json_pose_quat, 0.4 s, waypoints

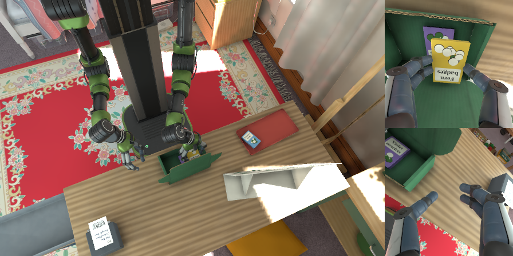R 521 -199 1006, 67 13 -73, 57 -72 39, 40, tips 0 -29 146, 12 28 147, -12 28 147. L 563 48 952, 20 1 -98, -2 100 1, 54, tips 0 35 145, 12 -36 146, -12 -36 147. Base. Camera 961 -149 2198, -38 18 -91, 40 92 1
{"right": {"position": [0.521, -0.199, 1.006], "rotation": [0.073, 0.857, 0.364, 0.357], "gripper": 0.040, "thumb": [0.000, -0.029, 0.146], "index": [0.012, 0.028, 0.147], "middle": [-0.012, 0.028, 0.147]}, "left": {"position": [0.563, 0.048, 0.952], "rotation": [0.099, -0.009, 0.995, 0.006], "gripper": 0.054, "thumb": [0.000, 0.035, 0.145], "index": [0.012, -0.036, 0.146], "middle": [-0.012, -0.036, 0.147]}, "base": [0.000, 0.000, 0.000]}

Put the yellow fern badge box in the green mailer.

{"right": {"position": [0.521, -0.200, 1.006], "rotation": [0.073, 0.857, 0.364, 0.356], "middle": [-0.012, 0.028, 0.146]}, "left": {"position": [0.566, 0.023, 0.894], "rotation": [0.038, -0.010, 0.999, 0.000], "gripper": 0.040, "thumb": [0.000, 0.025, 0.144], "index": [0.012, -0.028, 0.145], "middle": [-0.012, -0.027, 0.146]}}
